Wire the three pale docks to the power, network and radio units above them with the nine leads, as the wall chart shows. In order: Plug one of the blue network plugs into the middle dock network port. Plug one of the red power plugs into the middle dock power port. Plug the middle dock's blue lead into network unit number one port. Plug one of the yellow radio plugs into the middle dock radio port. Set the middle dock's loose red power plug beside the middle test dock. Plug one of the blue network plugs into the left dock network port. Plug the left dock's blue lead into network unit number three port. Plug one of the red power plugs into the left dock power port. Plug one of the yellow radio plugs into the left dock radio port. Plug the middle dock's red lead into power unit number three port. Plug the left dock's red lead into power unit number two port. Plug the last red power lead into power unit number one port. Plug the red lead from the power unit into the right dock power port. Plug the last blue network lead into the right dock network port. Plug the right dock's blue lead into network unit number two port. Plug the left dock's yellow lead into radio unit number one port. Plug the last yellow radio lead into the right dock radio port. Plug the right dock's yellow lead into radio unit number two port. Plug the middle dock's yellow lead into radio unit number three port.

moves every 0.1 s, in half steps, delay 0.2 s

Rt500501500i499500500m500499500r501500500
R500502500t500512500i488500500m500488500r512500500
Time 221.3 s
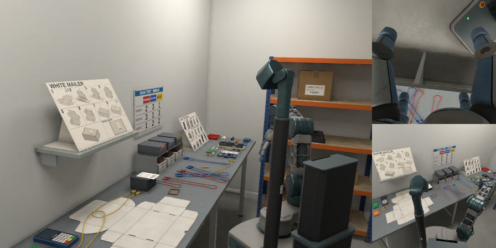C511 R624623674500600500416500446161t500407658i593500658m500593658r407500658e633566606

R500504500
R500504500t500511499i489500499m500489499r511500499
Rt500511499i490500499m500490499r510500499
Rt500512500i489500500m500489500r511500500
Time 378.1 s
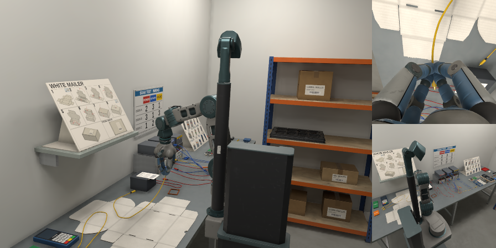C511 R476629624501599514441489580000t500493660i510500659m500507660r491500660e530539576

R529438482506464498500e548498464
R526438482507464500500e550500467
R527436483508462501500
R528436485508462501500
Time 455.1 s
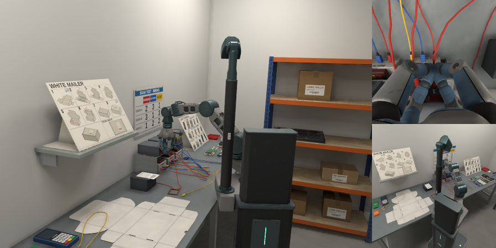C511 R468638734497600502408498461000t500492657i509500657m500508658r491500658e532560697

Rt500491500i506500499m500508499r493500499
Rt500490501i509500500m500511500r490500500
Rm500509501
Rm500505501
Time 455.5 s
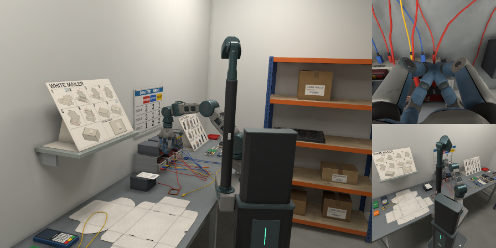C511 R469637734497600502408498461006t500487656i513500656m500512656r488500657e532559697

Rr498500500
R502498499
R508486497
R516472491500502500500
R519464482501508504500
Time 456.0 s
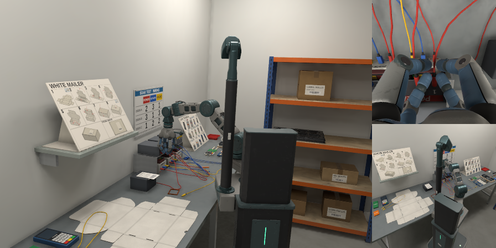C511 R469637734497600502408498462018t500481658i519500657m500518657r481500658e533559697

R520464469503514508500
R516464457505520511500
R513466449506524513500
R510470451507524510500
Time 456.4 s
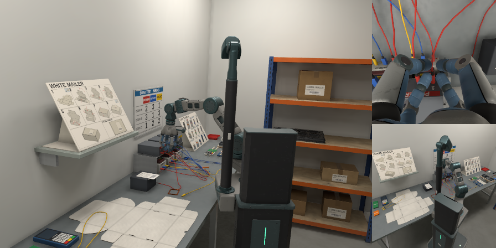C511 R472631730494600503406495467018t500481658i519500657m500518657r481500657e539554694

R508476460506522508500
R504486478503512505500
R503494493501504502500
hold
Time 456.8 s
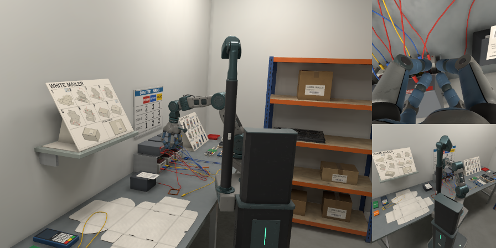C511 R475624720487599510402489483018t500481658i519500657m500518657r481500657e548546686

hold
B501500501
B506500510
R500500500 B516500527
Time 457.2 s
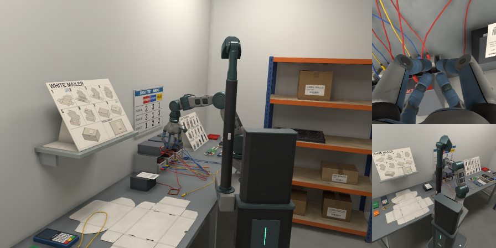C511 R475624719486598511402488485018t500481658i519500657m500518657r481500657e549546685

R497502500 B526501546
R497502500 B532502557
B534502559
B531502552
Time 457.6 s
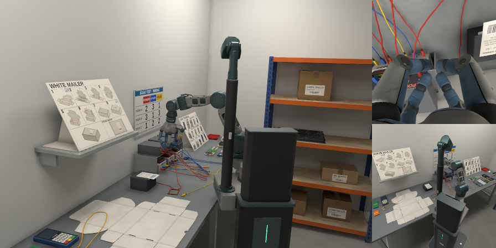C511 R467624717485598510403488477018t500481658i519500657m500518657r481500657e544546688

B524501541
B515501523
R502498499
R504498502
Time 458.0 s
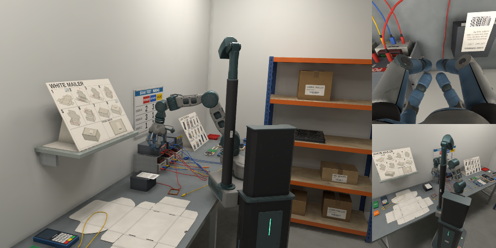C511 R452624709484598507408488462018t500481658i519500657m500518657r481500657e532546693

hold
R500500500
hold
hold
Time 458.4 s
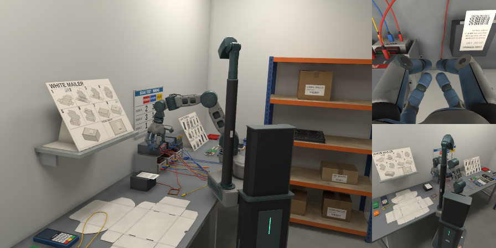C511 R451624709484598507409488461018t500481658i519500657m500518657r481500657e531546694

R484514502501500502500
R466530504501500504500
R447548505503502508500
R436558506504502509500
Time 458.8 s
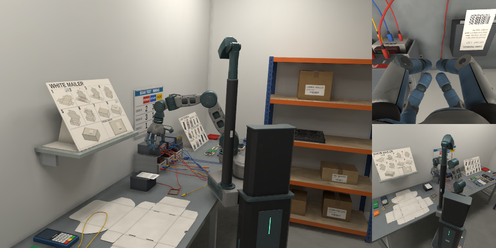C511 R450625709484598507409488461018t500481658i519500657m500518657r481500657e530546694

R423570508505502511500
R413580508505504514500
R423582508505504514500
R440576505505502514500
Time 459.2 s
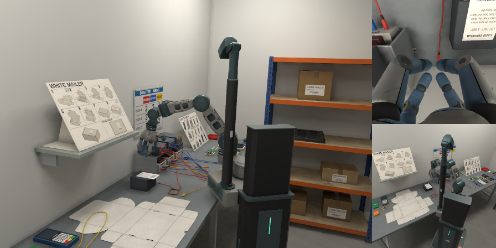C511 R436637710478597510409484461019t500481658i519500657m500518658r481500657e518553693

R461564503505502511500
R479550505504502509500
R491528504
hold
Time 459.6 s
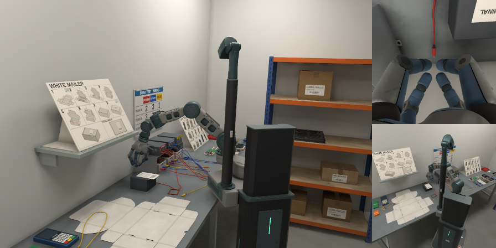C511 R422653711471595513410478462019t500481658i519500657m500518658r481500657e507562693

hold
hold
R498504501498500487500
R497508502495502472500
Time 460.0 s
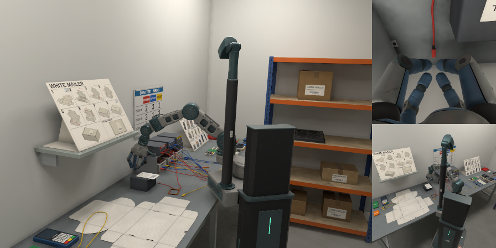C511 R421656712469594514411476463019t500481658i519500657m500518658r481500657e506564693

R493510500494502467500
R493512497495502469500
R493516497494500475500
R490526497496500481500
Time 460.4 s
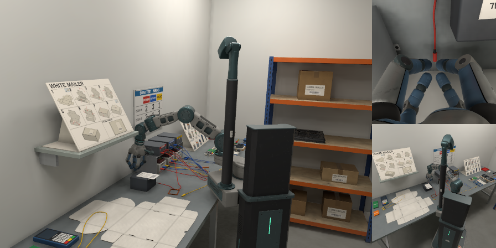C511 R421658712484598511407489464019t500481658i519500657m500518658r481500657e498570692

R493540500
R495546503
R500540507500502500500
R501530504
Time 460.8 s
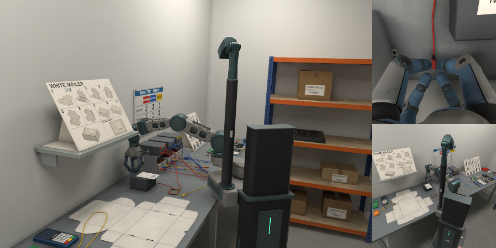C511 R420664711498600508407501464019t500481658i519500657m500518658r481500657e489581690

R500524500
R500520500t500505500i496500500m500495500r505500500
R500512500
Rt500505500i495500500m500495500r505500500
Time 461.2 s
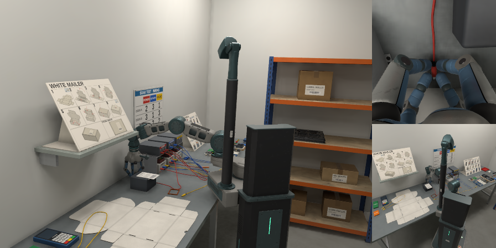C511 R420671712499600508406502465019t500481658i519500657m500518658r481500657e487585690

Rt500505500i495500500m500500499r499500500
Rt500500499i495500500m500500499r499500499
Rt500500499i498500500
R500502503t500506497i493500496m500489496r511500496
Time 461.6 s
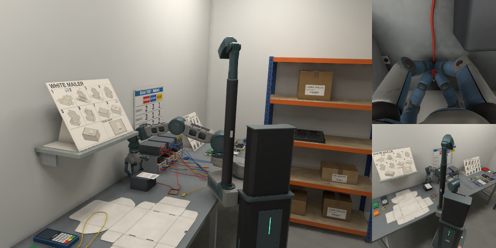C511 R419672712498600508406501465011t500487658i514500657m500516658r484500658e487586690

R503500515m500490496r511500496
R508500529
R512500538r506500498
R511500534t500502499i496500498m500494497r505500498
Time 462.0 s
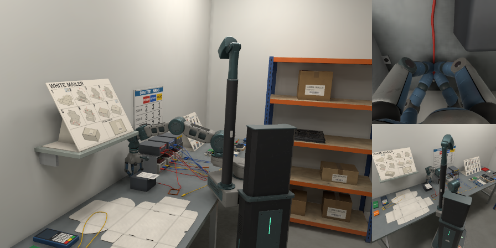C511 R420672713498600508406501465005t500489657i511500657m500513657r487500657e487586691

R505500521t500501500i499500500m500498499r502500499
Rt500499500i502500500m500501500r499500500
Rt500496500i504500500m500504500r496500500
Rt500495500i505500500m500505500r495500500
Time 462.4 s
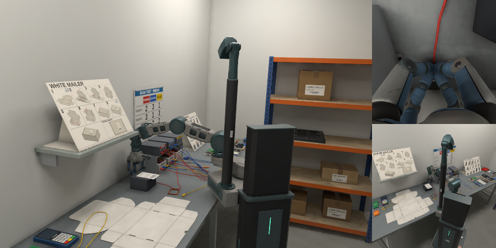C511 R422672719498600508406501465005t500490656i511500656m500513657r487500657e489586694

R499500498
hold
Rt500498500i502500500
R500496500t500498500i502500500
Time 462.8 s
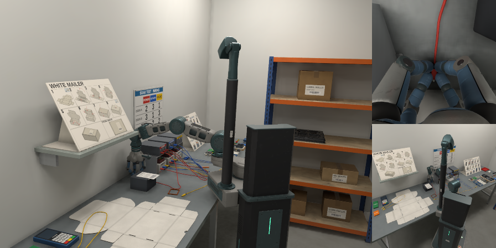C511 R421672719498600508406501465014t500485657i515500656m500518657r483500657e488586694

R502482499501500502500t500498501i502500501
R503464500502498506500
R503448500504498519500i501500501
R506442501506498533500
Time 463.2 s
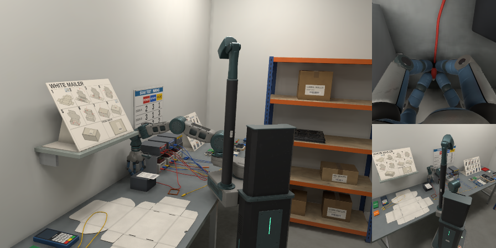C511 R421671719498600509406501465017t500483657i517500657m500518657r482500657e489585694

R513446498507500537500
R517458496505500535500
R509478496502500520500
R503492498500500507500
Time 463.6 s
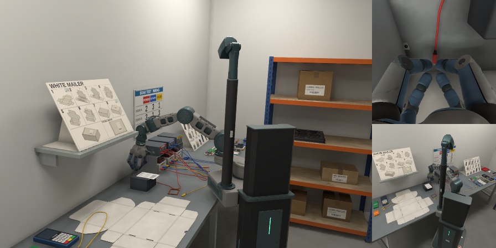C511 R422659719478597513408484464018t500482658i518500657m500519657r482500657e501568696

hold
hold
hold
hold
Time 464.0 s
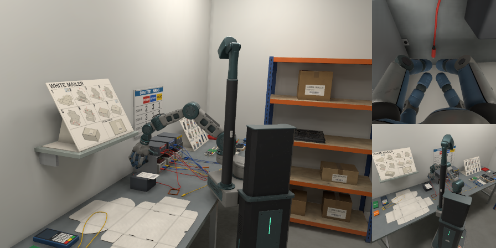C511 R423656718469594514410476463018t500482658i518500658m500519657r482500657e507563696

R501500502
R501500502
hold
hold
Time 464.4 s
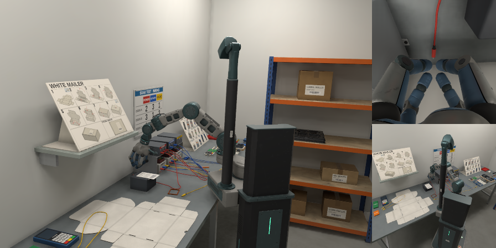C511 R423656719469594514410476463018t500482658i518500658m500519657r482500657e507563696

hold
R503520498495502489500
R507540495488506476500
R505554494486508470500
R505552494488506472500
